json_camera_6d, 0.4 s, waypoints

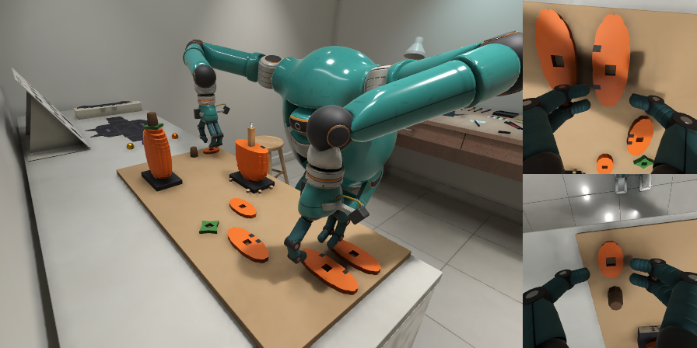R -186 -106 1033, -1 90 44, 58 36 -73, 51, tips 0 -35 132, 12 33 133, -12 34 133. L 99 143 535, -2 90 44, -77 26 -58, 50, tips 0 34 132, 12 -33 133, -12 -33 133. Base. Camera 1206, 1 -90 -44
{"right": {"position": [-0.186, -0.106, 1.033], "rotation": [0.813, -0.249, 0.527, 0.582, 0.361, -0.729], "gripper": 0.051, "thumb": [0.000, -0.035, 0.132], "index": [0.012, 0.033, 0.133], "middle": [-0.012, 0.034, 0.133]}, "left": {"position": [0.099, 0.143, 0.535], "rotation": [0.633, 0.351, -0.690, -0.774, 0.260, -0.578], "gripper": 0.050, "thumb": [0.000, 0.034, 0.132], "index": [0.012, -0.033, 0.133], "middle": [-0.012, -0.033, 0.133]}, "base": [0.000, 0.000, 0.000]}

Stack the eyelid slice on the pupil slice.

{"right": {"position": [-0.186, -0.105, 1.033], "rotation": [0.813, -0.249, 0.526, 0.582, 0.361, -0.729], "gripper": 0.052, "thumb": [0.000, -0.035, 0.131], "index": [0.012, 0.033, 0.132], "middle": [-0.012, 0.034, 0.133]}, "left": {"position": [0.098, 0.162, 0.547], "rotation": [0.634, 0.352, -0.689, -0.773, 0.264, -0.577], "gripper": 0.051, "thumb": [0.000, 0.034, 0.132], "index": [0.012, -0.034, 0.133], "middle": [-0.012, -0.034, 0.133]}, "base": [0.000, 0.000, 0.000]}
